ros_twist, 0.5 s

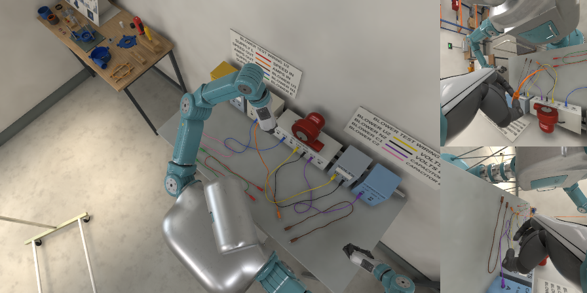R 378 -423 137, 58 27 -77, -42 91 0, 13, tips 17 27 106, 18 66 108, 7 44 74. L 415 96 566, 56 6 -83, 50 78 39, 3, tips 18 -34 107, 18 -57 108, 6 -45 63. Base. Camera 24 -150 1358, 23 35 -91, 69 -72 -11

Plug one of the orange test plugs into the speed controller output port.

right_twist: {linear: {x: 0.000, y: 0.000, z: 0.000}, angular: {x: 0.00, y: 0.00, z: 0.00}}
right_gripper: {position: 0.013}
right_thumb: {thumb_x: 0.000, thumb_y: 0.000, thumb_z: 0.000}
right_index: {index_x: 0.000, index_y: 0.000, index_z: 0.000}
right_middle: {middle_x: 0.000, middle_y: 0.000, middle_z: 0.000}
left_twist: {linear: {x: 0.000, y: 0.000, z: 0.000}, angular: {x: 0.00, y: 0.00, z: 0.00}}
left_gripper: {position: 0.000}
left_thumb: {thumb_x: -0.002, thumb_y: 0.008, thumb_z: 0.006}
left_index: {index_x: -0.001, index_y: -0.007, index_z: 0.006}
left_middle: {middle_x: 0.000, middle_y: 0.000, middle_z: 0.000}
cmd_vel: {linear: {x: -0.002, y: 0.274}, angular: {z: -0.003}}
